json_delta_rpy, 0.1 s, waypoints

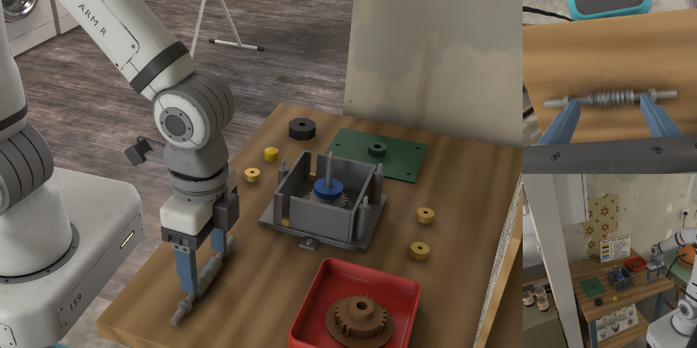R 394 -37 897, 0 0 -100, 7 100 0, 72. Base. Camera 641 -534 1412, -27 78 -56, 95 33 0

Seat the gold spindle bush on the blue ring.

{"arm": {"position": {"x": 19.8, "y": 33.7, "z": 51.2}, "rotation": {"roll": 0.0, "pitch": 0.0, "yaw": -23.4}}, "base": {"forward": -0.2, "left": 0.0, "turn_left": 0.0}}
